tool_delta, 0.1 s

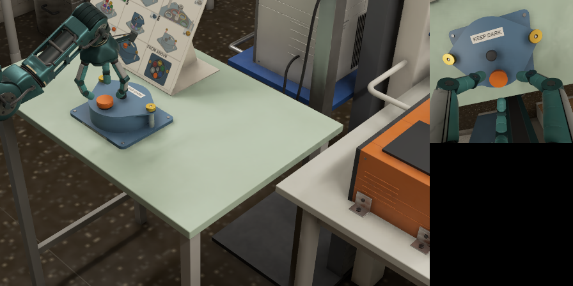R -259 983 1487, 5 100 3, 3 2 -100, 64, tips 0 -41 152, 34 20 152, -34 20 152. Base. Camera 1979, 1 61 79, 100 -1 0

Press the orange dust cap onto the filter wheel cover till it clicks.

R518524482505514504530t500484500i515509500m485509500 B500500500
